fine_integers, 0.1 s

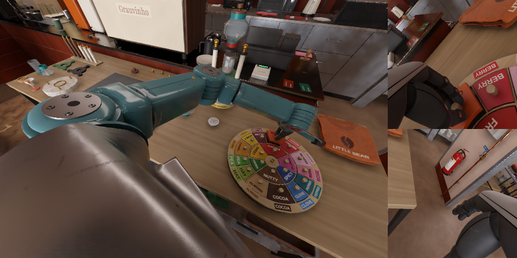R 328 -460 202, 0 0 -100, 94 -34 0, 96, tips 15 -12 123, 21 106 124, 4 106 125. L 608 87 57, -1 0 -100, -97 -25 1, 7, tips 16 -36 124, 24 -57 125, 7 -58 124. Base. Head 52 52. Camera 113 59 523, 39 49 -78, 78 -62 0
32760,-45965,20213,-25723,-18009,41,9600,1509,-1207,12306,2118,10571,12422,407,10638,12531,60819,8651,5744,24816,-19244,-144,716,1565,-3552,12414,2408,-5713,12510,668,-5823,12446,0,0,0,9017,9007

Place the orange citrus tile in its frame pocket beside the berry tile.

32761,-45964,20234,-25724,-18011,33,9600,1500,-1198,12309,2123,10560,12426,403,10630,12534,60807,8788,5344,24802,-19258,-90,0,1565,-3952,12314,2308,-5513,12510,628,-5481,12308,11,-7,-2,9015,9007
